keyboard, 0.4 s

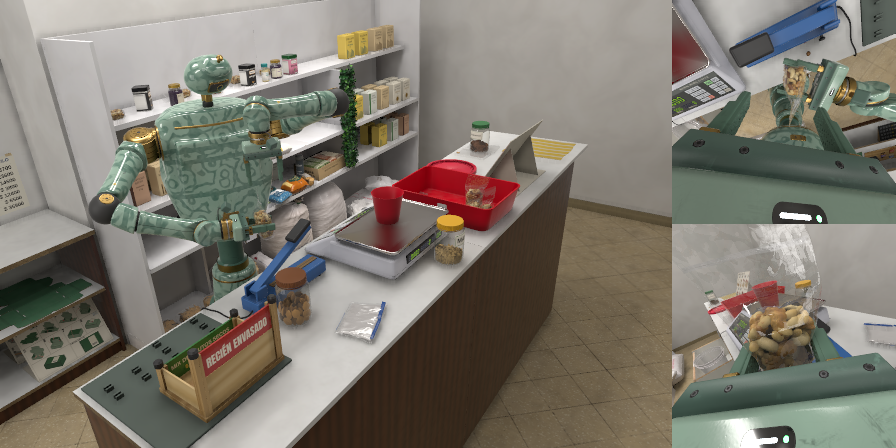R -253 729 1511, 96 4 29, 29 -1 -96, 55. L -250 579 1513, 0 100 -1, -96 0 -29, 84. Base. Camera 942, -2 44 90, 100 5 0

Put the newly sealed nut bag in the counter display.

R> x1 L> a14 f44 s5
